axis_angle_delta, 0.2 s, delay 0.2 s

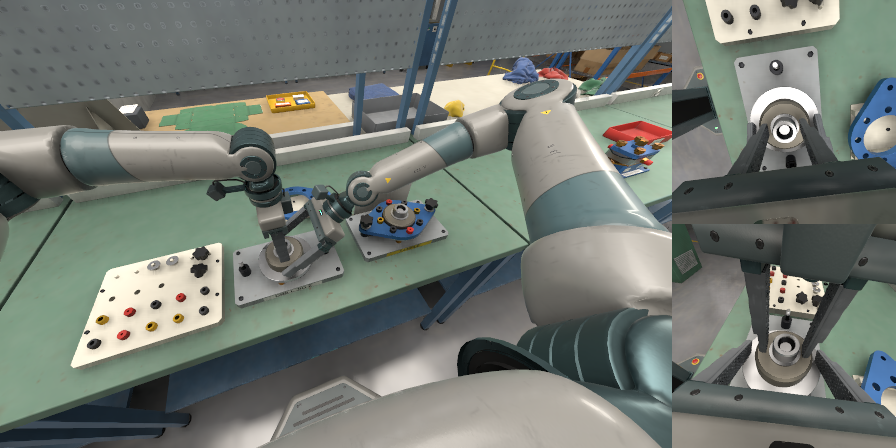R 493 -10 45, 1 79 -61, 100 -1 0, 114. L 493 -8 69, 0 0 -100, 100 0 0, 56. Base. Camera 130 -27 528, 63 -22 -74, -33 -95 0

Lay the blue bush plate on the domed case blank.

right position: 0.1 -4.4 3.8; rotation: -0.79 -0.23 0.57 0.8
left position: 1.2 0.2 3.2; gripper: 9.2
base: 0.0 0.0 0.0
